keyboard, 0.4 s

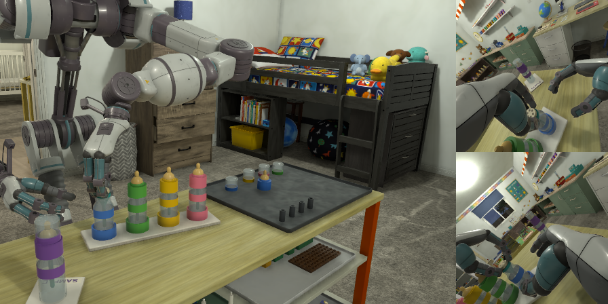R -394 412 942, 96 25 9, 9 1 -100, 72, tips 22 12 153, 29 105 154, 6 104 154. L -299 368 952, -1 100 1, 5 -1 100, 24, tips 21 -35 153, 30 -79 154, 5 -81 155. Base. Camera 509, 1 27 96, 100 -4 0

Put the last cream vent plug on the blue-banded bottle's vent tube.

R> x1 L> r6 q1 z13 thumb 0 6 0 index 0 -8 0 middle 0 -6 0
